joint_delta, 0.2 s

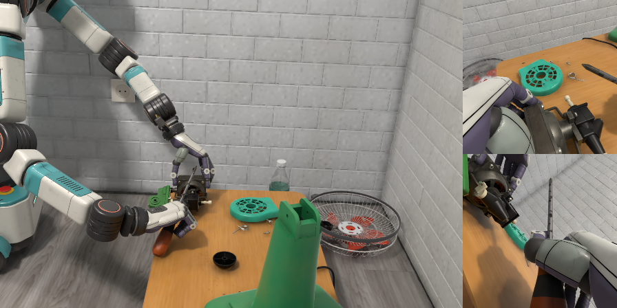R joints 23 23 35 66 103 -53 -109, 565 -498 290, 62 1 -78, 72 37 58, 0, tips 47 82 71, 19 29 84, 6 29 85, -9 28 80, -23 30 75. L joints 77 -11 -87 59 22 -46 89, 593 -308 331, -14 -45 -88, -98 16 8, 73, tips 10 -4 123, 22 -92 122, 4 -92 123, -11 -90 119, -28 -85 106. Torso joints 5. Camera 435 -1469 951, 20 89 -41, 98 -20 4

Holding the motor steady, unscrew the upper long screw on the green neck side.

R506492508491512492475500t498500501i500501498m500500500r500500500l500500501 L494501497498488504506485t502452487i499533499m500515499r499507500l500500500
